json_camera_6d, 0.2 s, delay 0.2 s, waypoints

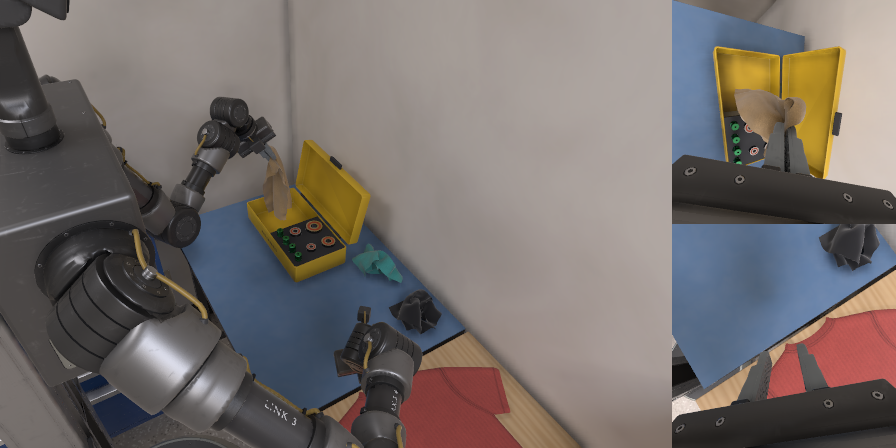R 54 311 1070, 0 41 91, 98 -17 8, 33. L -188 -194 1397, 38 42 82, 84 -54 -12, 2. Base. Camera 1072, 3 -76 -65
{"right": {"position": [0.054, 0.311, 1.070], "rotation": [-0.190, -0.894, 0.406, 0.982, -0.173, 0.079], "gripper": 0.033}, "left": {"position": [-0.188, -0.194, 1.397], "rotation": [-0.393, -0.731, 0.558, 0.835, -0.538, -0.116], "gripper": 0.002}, "base": [0.000, 0.000, 0.000]}

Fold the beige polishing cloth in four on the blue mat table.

{"right": {"position": [0.054, 0.311, 1.069], "rotation": [-0.190, -0.894, 0.406, 0.982, -0.173, 0.079], "gripper": 0.033}, "left": {"position": [-0.204, -0.193, 1.445], "rotation": [-0.517, -0.635, 0.573, 0.780, -0.625, 0.011], "gripper": 0.000}, "base": [0.000, 0.000, -0.001]}
